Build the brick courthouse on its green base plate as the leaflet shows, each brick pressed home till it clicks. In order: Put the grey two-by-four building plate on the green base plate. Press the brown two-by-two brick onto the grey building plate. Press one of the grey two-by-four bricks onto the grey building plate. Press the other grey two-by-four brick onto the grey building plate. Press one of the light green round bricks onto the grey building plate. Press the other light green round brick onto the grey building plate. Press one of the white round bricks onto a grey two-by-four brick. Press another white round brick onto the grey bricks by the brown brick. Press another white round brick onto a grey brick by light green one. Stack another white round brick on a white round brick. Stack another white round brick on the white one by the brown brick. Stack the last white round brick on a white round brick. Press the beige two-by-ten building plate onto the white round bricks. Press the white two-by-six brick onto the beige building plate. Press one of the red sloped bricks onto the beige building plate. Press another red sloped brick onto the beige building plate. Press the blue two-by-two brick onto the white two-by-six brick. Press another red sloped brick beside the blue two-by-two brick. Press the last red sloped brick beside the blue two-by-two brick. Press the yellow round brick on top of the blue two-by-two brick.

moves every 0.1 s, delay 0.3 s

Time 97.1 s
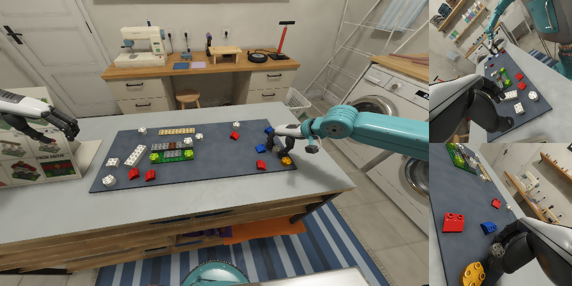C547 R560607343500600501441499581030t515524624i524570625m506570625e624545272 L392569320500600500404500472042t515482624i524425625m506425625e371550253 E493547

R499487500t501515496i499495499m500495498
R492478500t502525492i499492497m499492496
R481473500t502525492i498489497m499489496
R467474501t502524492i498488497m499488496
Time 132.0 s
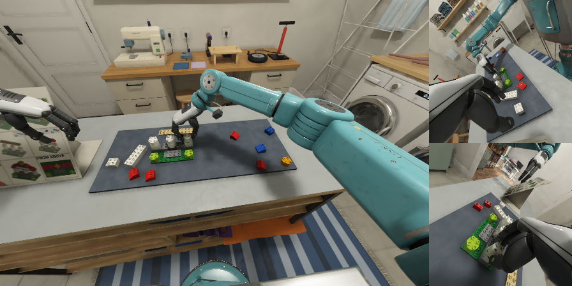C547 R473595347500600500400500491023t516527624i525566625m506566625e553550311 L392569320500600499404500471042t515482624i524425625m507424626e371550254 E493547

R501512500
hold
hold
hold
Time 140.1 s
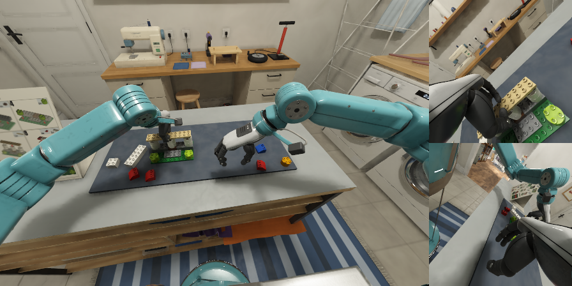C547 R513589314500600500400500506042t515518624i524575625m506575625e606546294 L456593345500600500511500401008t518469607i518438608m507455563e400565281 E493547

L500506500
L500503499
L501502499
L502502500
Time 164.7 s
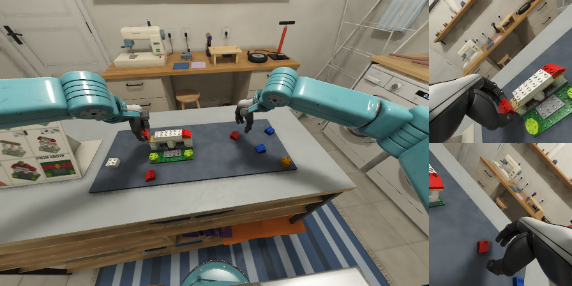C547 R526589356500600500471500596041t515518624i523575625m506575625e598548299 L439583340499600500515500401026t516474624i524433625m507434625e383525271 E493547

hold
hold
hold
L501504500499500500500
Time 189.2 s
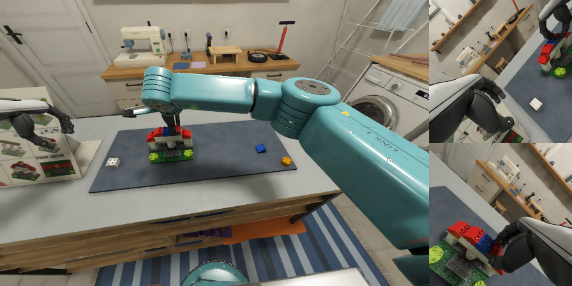C547 R464584347500600501489499599026t516526624i524567625m507567625e539539309 L392568320500600500494500400042t515481624i524425625m506425625e364533230 E493547

R501502500
R500504500
R500508500
R500513499t503525492i498488496
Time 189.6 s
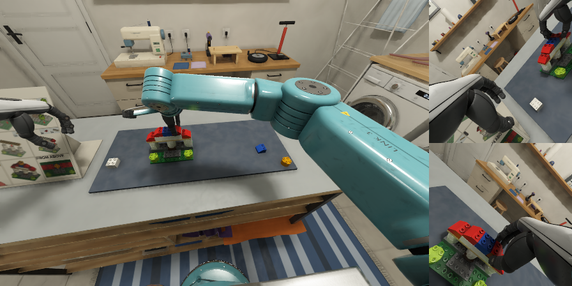C547 R464584346500600501489499599026t516527624i524567625m507567625e539539309 L392568320500600500494500400042t515481624i524425625m506425625e364534230 E493547

R500513499
hold
hold
R501506500500500500500
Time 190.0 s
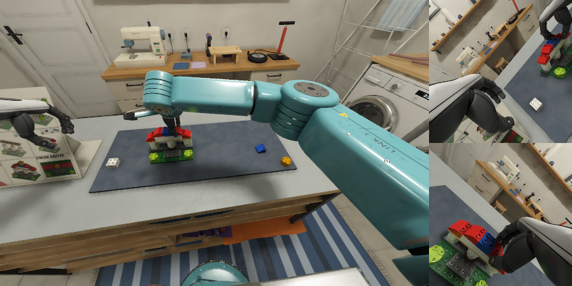C547 R464586347499600501489498599025t516526624i524567625m507567625e539540309 L392568320500600500494500400042t515481624i524425625m506425625e363534230 E493547

R501502500t501519494i499491498m499491497
R500502500t500506498i500497499m500497499
R500501500t500499500i500501500m500501500
Rt500499500i500501500
R500499500t500498500i500502500m500501500
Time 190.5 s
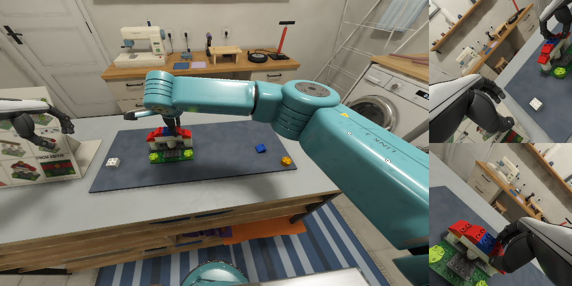C547 R464585346499600502489498599026t516526624i524567625m507567625e540540309 L392569320500600500494500400042t515481624i524425625m506425625e364534230 E493547

R500491500t500498500i500502500m500502500
R502481500t500497500i500503500m500503500
R510472498t500493500i500507500m500508500e510483502
R521471496e522482503
R537480494500499500500m499504500e537489505
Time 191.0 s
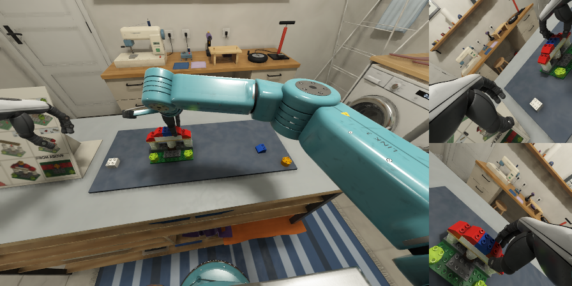C547 R464583346499600501489499599032t515523624i524570625m507570625e540540309 L392568320500600500494500400042t515481624i524425625m506425625e364533229 E493547

R548492492e549497505
R554503491
R554508491499499499500
R554511490499498499500
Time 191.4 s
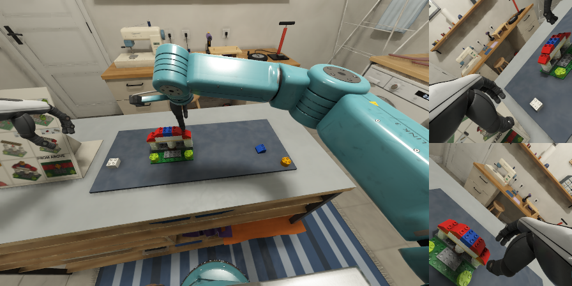C547 R475574344499600502488498599045t515517624i524577625m507577625e549534311 L392569320500600500494500400042t515481624i524425625m506425625e364534230 E493547

R553513490
R553515491499499500500e555507485
R553516492499499499500
R553517491499499499500
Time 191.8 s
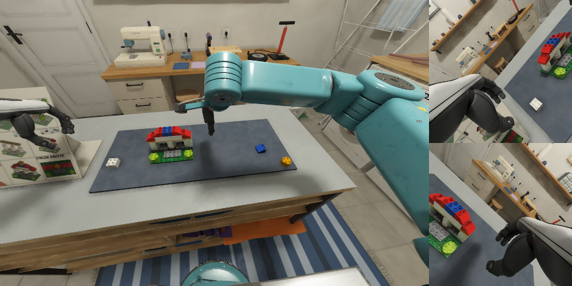C547 R497577340499600502486498599045t515517624i524577625m506577625e571537310 L392569320500600500494500400042t515481624i524425625m506425625e364534230 E493547

R552517490499499499500
R552516491499499500500
R552517491499499500500
R552517491500499500500
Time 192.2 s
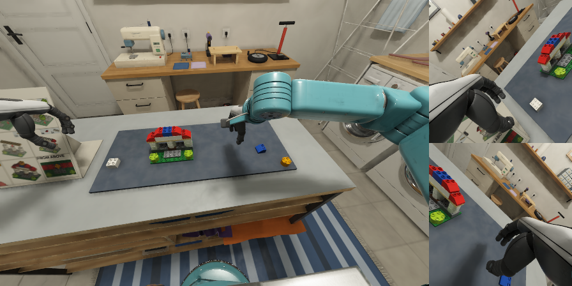C547 R517583337500600502485498599045t515517624i524577625m506577625e594540303 L392569320500600500494500400042t515481624i524425625m506425625e364534230 E493547

R552518491500498499500e540500455
R551518491
R548517491499499500500
R540514493
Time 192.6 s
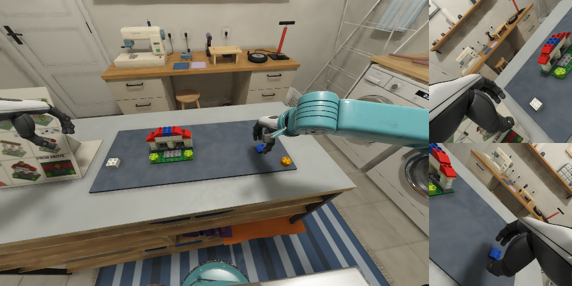C547 R541590333500600501483499599045t515517624i524577625m506577625e614544287 L392569320500600500494500400042t515481624i524425625m506425625e364534230 E493547

R531512495
R522510497
R515509497
R507505498
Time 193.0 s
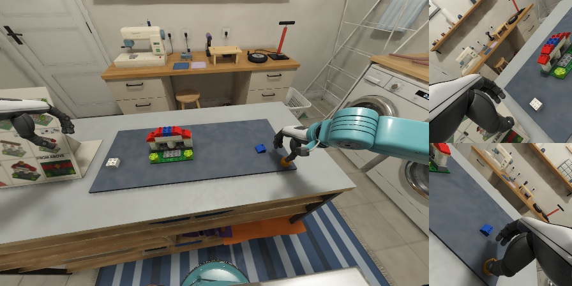C547 R560597329500600501481499598045t515517624i524577625m506577625e626543268 L392569320500600500494500400042t515481624i524425625m506425625e363534230 E493547

R502502500
hold
R500500500
R500500500500499500500
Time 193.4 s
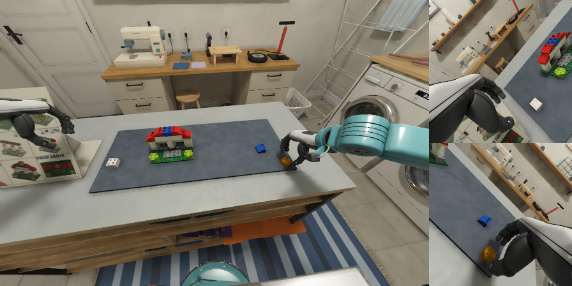C547 R565600328500600501481499598045t515517624i524577625m506577625e629543261 L392569320500600500494500400042t515481624i524425625m506425625e364534230 E493547

hold
R500500500
hold
R500503499
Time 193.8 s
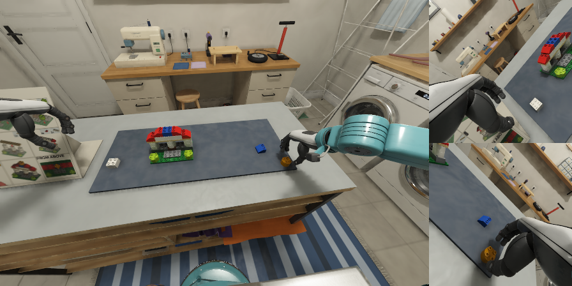C547 R565600328500600501481499598045t515517624i524577625m506577625e629543261 L392569320500600500494500400042t515481624i524425625m506425625e364534230 E493547

R499509499500499500500
R499514500500498500500t500505500i499496500m500495500
R499517501
R500515500i500496500m500495500
R500508500t500504500i500496500m500495500
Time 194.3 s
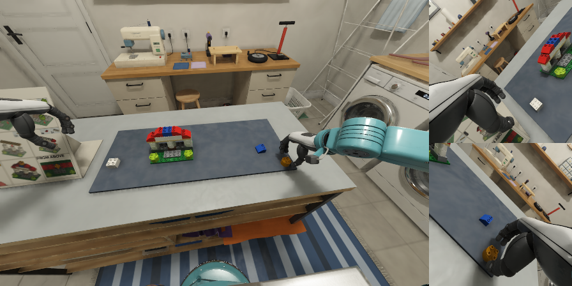C547 R565602328500600500480500598045t515517624i524577625m506577625e629543261 L392569320500600500494500400042t515481624i524425625m506425625e364534230 E493547

R500503500i500496500m500495500
Rt500503500i500496500m500495500
Rt500503500i500496500m500495500
Rt500503500i500496500m500495500
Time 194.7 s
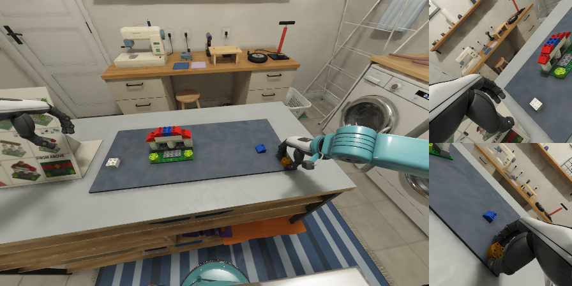C547 R565607328500600500479500598033t515522624i524571625m506570625e629544262 L392569320500600500494500400042t515481624i524425625m506425625e364534230 E493547

Rt500499500m501500500
R499499500i500496500
R495493501t500505499i500499500m500497499
R489486502t501516497i499496499m499492498
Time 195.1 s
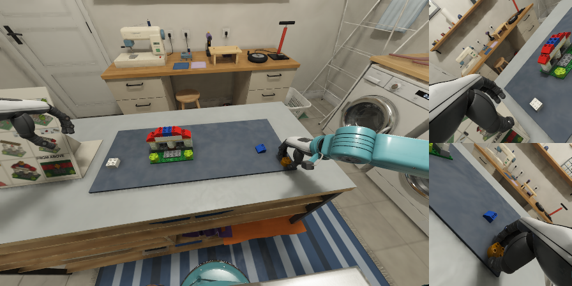C547 R565607328500600500479500598027t516524624i524567625m506566626e629544262 L392569320500600500494500400042t515481624i524425625m506425625e364534230 E493547

R477482504t501517496m499492497
R465481505499501499500t501517496i499494498m499491497
R455481507t501517495i499492497m500490496e477500544
R450482508500501500500i499492498
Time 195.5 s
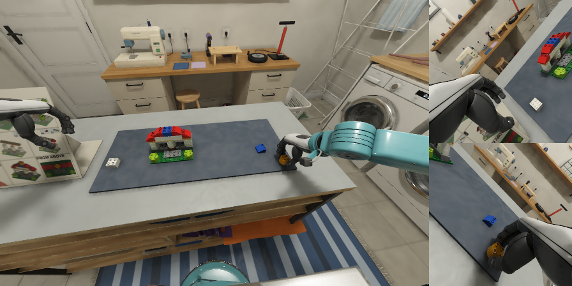C547 R562603329500600501479499598025t516525624i524566625m506565626e628544264 L392569320500600500494500400042t515481624i524425625m506425625e364534230 E493547

R448482508t501519495i499491498m500489496
R447483508500501500500t501522493i499490497m499488495
R447484509500501500500t501524492i498489496m499487494e454496543
R446484509e452493538
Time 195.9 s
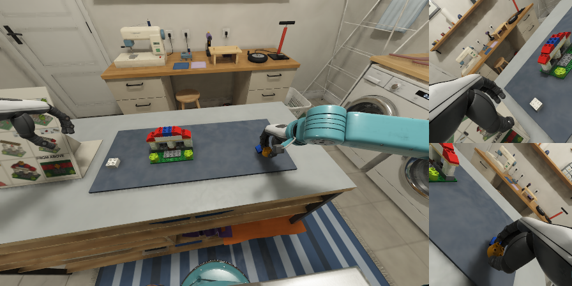C547 R545597331500600500480500598024t516526624i524566625m506565625e619545280 L392569320500600500494500400042t515481624i524425625m506425625e364534230 E493547

R446484508500501500500i498490497e450493533
R446484508m500488495e449493528
R447486508501501500500t501521494i499491498m500489496e446493524
R447486509501501500500t501524492i499489497m500488495e447493519
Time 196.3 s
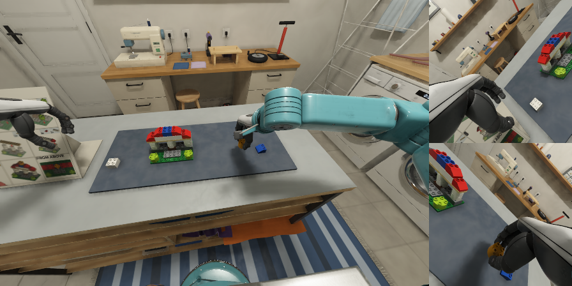C547 R520589335500600500481500598023t516526624i523565625m506564625e600544298 L392569320500600500494500400042t515481624i524425625m506425625e364534230 E493547

R446486509500501501500e446492514
R446486508500501501500e446491509
R446487508m500487495e446491505
R447488509501501500500
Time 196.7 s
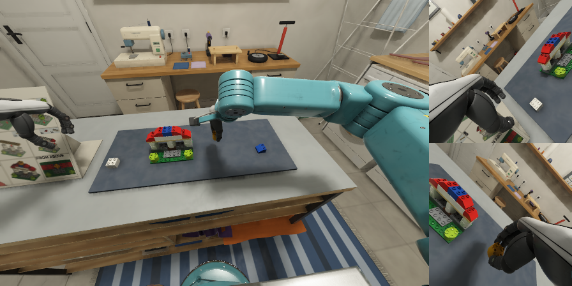C547 R498582339501600500483500599024t516526624i524566625m506565625e578540309 L392568320500600500494500400042t515481624i524425625m506425625e364534229 E493547

R447489509
R449490508
R456494507501500501500e456486490
R466498506501501501500e466486490
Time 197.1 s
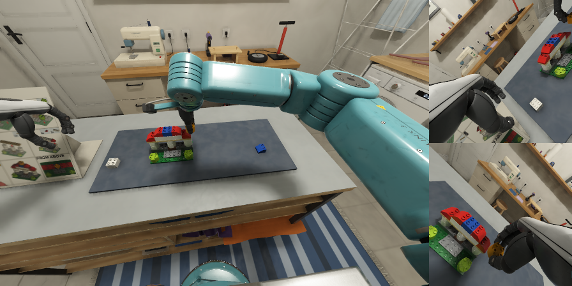C547 R475577342501600499485501599024t515527624i524566625m506565625e555537311 L392569320500600500494500400042t515481624i524425625m506425625e364533230 E493547

R479503505e478495493
R489508503e488504497
R496506502e496503499
hold
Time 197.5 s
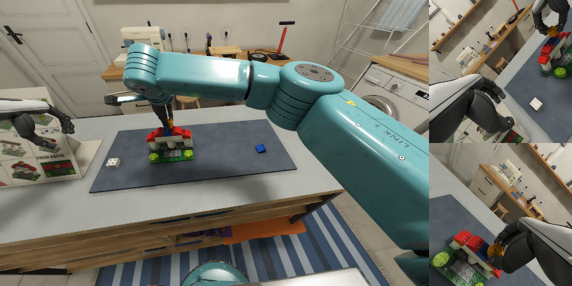C547 R458575345501600499486501599024t515527624i524566625m506565625e535532308 L392569320500600500494500400042t515481624i524425625m506425625e364533230 E493547

R500500501
hold
hold
R501503500500499500500
R501506500501498500500
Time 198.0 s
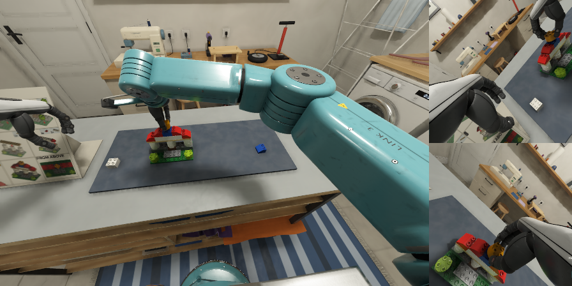C547 R456577345500600500486500599024t515527624i524566625m506565625e532533307 L392568320500600500494500400042t515481624i524425625m506425625e364533230 E493547

R500505500
R499503500
R500502499
R501501499
